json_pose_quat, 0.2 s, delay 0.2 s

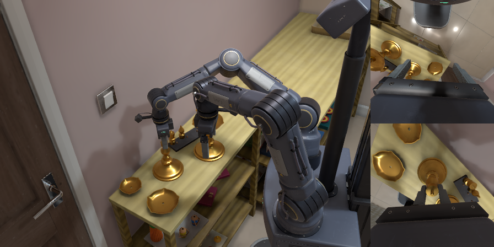R 599 -120 938, 0 0 -100, 41 -91 0, 30. L 376 25 1101, 0 0 -100, 0 100 0, 110. Base. Camera 156 971 1970, 24 -74 -62, -97 -24 -7
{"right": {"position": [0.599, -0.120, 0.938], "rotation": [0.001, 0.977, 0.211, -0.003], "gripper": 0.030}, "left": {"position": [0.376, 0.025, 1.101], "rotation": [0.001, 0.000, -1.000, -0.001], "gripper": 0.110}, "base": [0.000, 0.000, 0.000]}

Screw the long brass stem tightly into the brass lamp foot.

{"right": {"position": [0.599, -0.119, 0.937], "rotation": [0.000, 0.997, -0.077, -0.003], "gripper": 0.000}, "left": {"position": [0.375, 0.025, 1.101]}}
